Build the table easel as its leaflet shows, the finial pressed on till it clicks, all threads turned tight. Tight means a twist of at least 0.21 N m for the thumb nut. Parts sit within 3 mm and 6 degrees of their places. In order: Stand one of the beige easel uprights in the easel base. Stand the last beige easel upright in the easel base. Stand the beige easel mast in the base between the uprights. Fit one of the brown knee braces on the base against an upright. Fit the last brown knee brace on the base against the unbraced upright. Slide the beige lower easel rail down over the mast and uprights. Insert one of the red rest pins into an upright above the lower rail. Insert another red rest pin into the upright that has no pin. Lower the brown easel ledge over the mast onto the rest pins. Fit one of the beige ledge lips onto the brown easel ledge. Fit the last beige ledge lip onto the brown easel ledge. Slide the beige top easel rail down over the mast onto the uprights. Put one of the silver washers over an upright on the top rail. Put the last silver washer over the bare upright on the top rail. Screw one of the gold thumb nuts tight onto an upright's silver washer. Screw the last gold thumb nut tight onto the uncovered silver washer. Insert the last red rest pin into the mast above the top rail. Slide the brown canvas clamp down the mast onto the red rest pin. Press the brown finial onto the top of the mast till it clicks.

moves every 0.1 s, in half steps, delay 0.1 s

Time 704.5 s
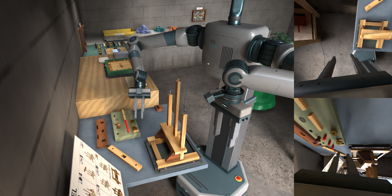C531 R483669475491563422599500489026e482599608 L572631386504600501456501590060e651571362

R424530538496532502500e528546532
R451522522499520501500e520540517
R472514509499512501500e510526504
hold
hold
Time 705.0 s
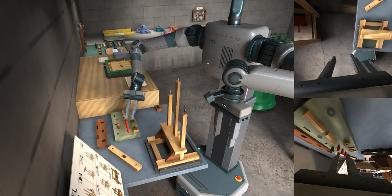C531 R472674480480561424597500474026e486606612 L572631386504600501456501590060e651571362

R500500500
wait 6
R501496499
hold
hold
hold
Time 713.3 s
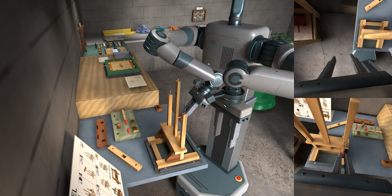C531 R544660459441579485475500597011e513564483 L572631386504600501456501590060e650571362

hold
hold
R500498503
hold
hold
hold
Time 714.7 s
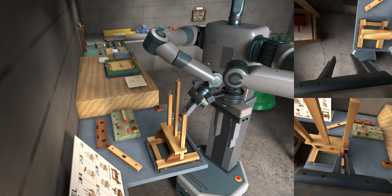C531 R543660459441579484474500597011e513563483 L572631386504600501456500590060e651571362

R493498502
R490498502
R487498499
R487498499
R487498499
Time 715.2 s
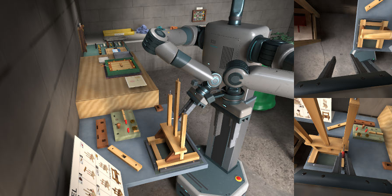C531 R541660458440579484474500596011e512562484 L572631386504600501456500590060e651571362

R486498500
R486498500
R484498499
R486498497
R486496497
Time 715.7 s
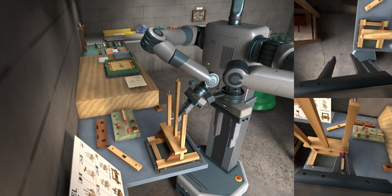C531 R538660458440579484474500596011e510561486 L572631386504600501456500590060e651571362

R487496499
R486496500499500501500
R486496500
R484496499
R484496499
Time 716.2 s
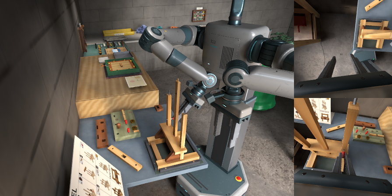C531 R535660457441579483474500596011e508561488 L572631386504600501456500590060e651571362

R484496499
hold
hold
hold
R500498503
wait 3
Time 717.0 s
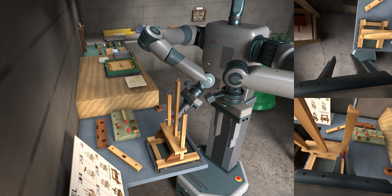C531 R533660456440578483474500596011e507560489 L572631386504600501456500590060e651571362

R503498503
R504498504
R504500504500500500511
hold
hold
hold
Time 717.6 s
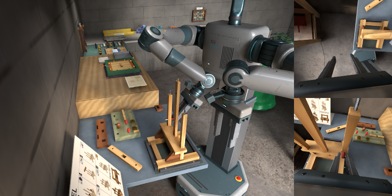C531 R534660457440578483474500596022e507560488 L572631386504600501456500590060e651571362

R503496503
R507488504
R514478508
R524466518498502496500
R532456530498504490500
R531452549494510480500
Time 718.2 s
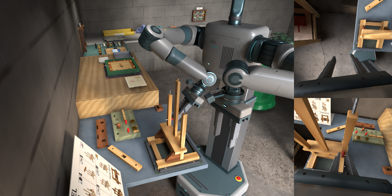C531 R537656458441579483474501597022e507557489 L572631386504600501456500590060e651571362

R520454563491516472500
R499464571489520465500
R476472568491520461500
R453480558489522459500
R437486548489522456505
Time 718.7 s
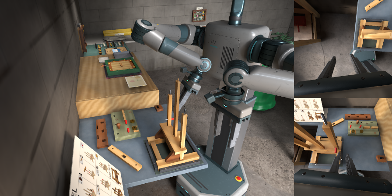C531 R537648470458589484487511599022e490554510 L572631386504600501456500590060e651571362

R427492536488522458500
R421498527488522458500
R420502520488522458500e443530689
R417506515488522458500e460534678
R417510509488520458500
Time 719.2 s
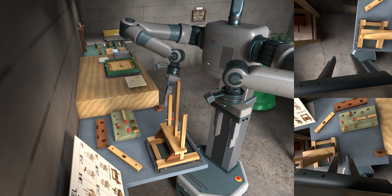C531 R522648476485597482508520598027e474559550 L572631386504600501456500590060e651571362

R417514506486520459500
R418520502486522459500
R419526500488522461500
R421530496489522459500
R423534493489522459500
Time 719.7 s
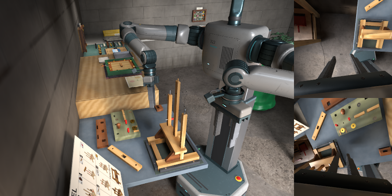C531 R504652477511596474529522593027e472570575 L572631386504600501456501590060e651572362

R425536489488522458500
R426540487486522459500
R428542486486522459500
R428542486486522459500
R427542483486522459500
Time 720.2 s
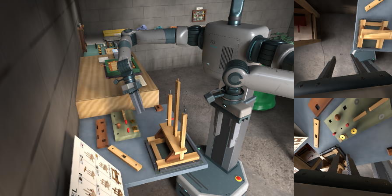C531 R488660474535586463549517585027e473584582 L572631386504600501456501590060e651571362

R427542483488524461500e505572480
R429544482489522459500e508572469
R432542482488522461500
R443540481489520465500
R454534481491516472500
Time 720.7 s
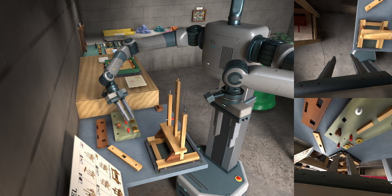C531 R473669470552569450566505575027e475599577 L572631386504600501456501590060e651571362

R473524485494512480500
R487516490
R498508496
hold
R503500500
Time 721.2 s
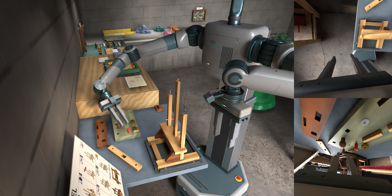C531 R468674467556561444571500571027e476605572 L572631386504600501456501590060e651571362

hold
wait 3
R503496500
hold
hold
R503498500
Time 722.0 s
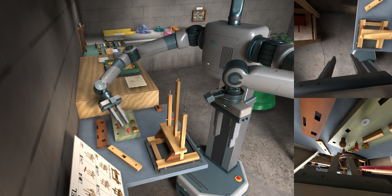C531 R468674467556562444571500571027e476605572 L572631386504600501456501590060e651571362

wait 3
R504502498
R508506497
R514512491
R519516485
R524520481
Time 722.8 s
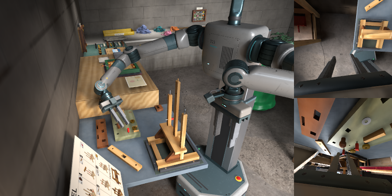C531 R470676466556562444571500571027e476606571 L572631386504600501456501590060e651571362

R524522481
R522520483
R519518485
R514512491
hold
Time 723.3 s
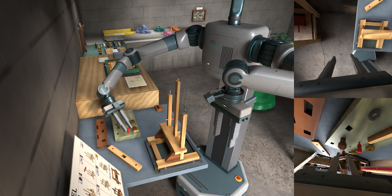C531 R474680462556562444571500571027e477609569 L572631386504600501456501590060e651571362

R503500500
hold
R501498501500500500474
hold
hold
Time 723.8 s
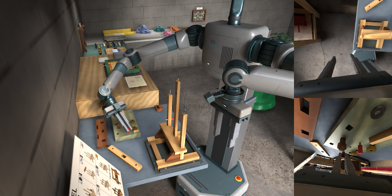C531 R474681461556562444571500571011e477609569 L572631386504600501456501590060e651571362

hold
R501494501
R501490501
R501478501
R503466503
R503452503
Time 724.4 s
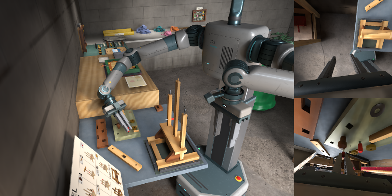C531 R474678461556562444571500571011e476608569 L572631386504600501456501590060e651571362

R503440503e490466507
R511436505
R526438511
R553450520
R584466533
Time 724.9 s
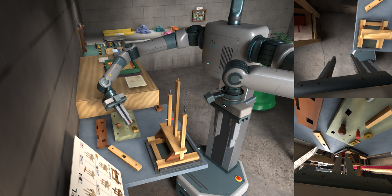C531 R478667463555562444571500571011e475600575 L572631386504600501456501590060e651571362

R608478543
R624488550e507484571
R631490551e509482566
R633492549500498503500
R628494545500496511500
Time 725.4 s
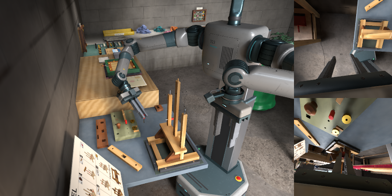C531 R502664472555562444571501570011e476596590 L572631386504600501456501590060e651572362

R620496540501492523500
R608498532501490531500
R598500522499488538500e487442473
R591500512499488541500e482438449
R584498502499488541500e483460437
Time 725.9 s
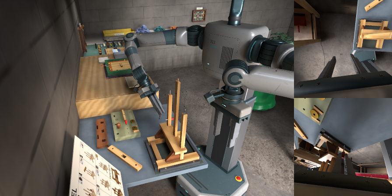C531 R525664478543573447564516575011e475586591 L572631386504600501456501590060e651572362

R579496493499488541500e486490425
R574496477501488542500e487518404
R571496463501488545500e489530373
R562494446500490547500e495526343
R556494432498490548500
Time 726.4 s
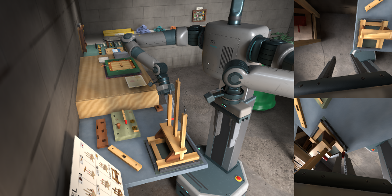C531 R540664474523584451549533580011e472587569 L572631386504600501456501590060e651572362

R549492423498490548500
R543494417498488548500
R536492416498488548500e545492308
R531492413498488548500e560482313
R526492412498488548500e568472324
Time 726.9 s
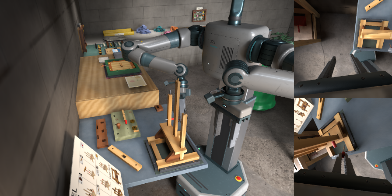C531 R549663456497587451528548583011e479588529 L572631386504600501456501590060e651571362

R525492410500488550500
R522490410500488550500
R522490410500488550500
R522490410500488547500
R521490409500488547500
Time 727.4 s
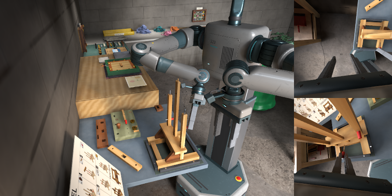C531 R554662436471581450502553585011e497582497 L572631386504600501456501590060e651571362

R519488410500488547500
R516488413500488544500
R507488426499490538500
R499492443499492527500
R491494466499496516500
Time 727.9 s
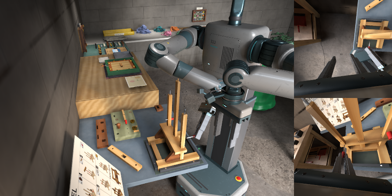C531 R557660419452570447480550584011e516578480 L572631386504600501456500590060e650571362

R487496485499498507500
R490496496
hold
R499498501
hold
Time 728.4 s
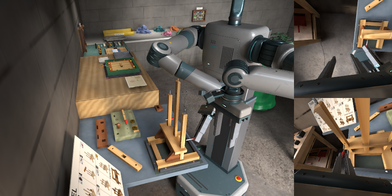C531 R555660416451568446478550584011e517577479 L572631386504600501456501590060e650571362

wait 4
R502498504
R500498506
hold
hold
hold
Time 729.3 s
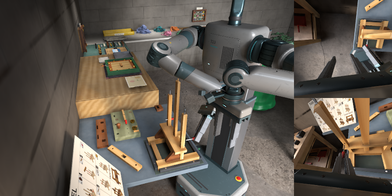C531 R555660417451568446478550584011e516577479 L572631386504600501456500590060e651571362

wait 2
R499498501499498501500
R494496500
R490496502
R489498500
R486498500
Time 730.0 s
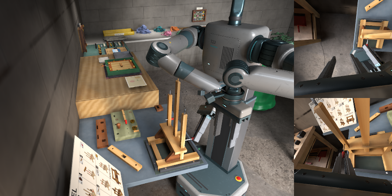C531 R553660416451568446477550583011e515576480 L572631386504600501456500590060e651571362

R487498499
R484496499
R486498500
R486498500
R487498499
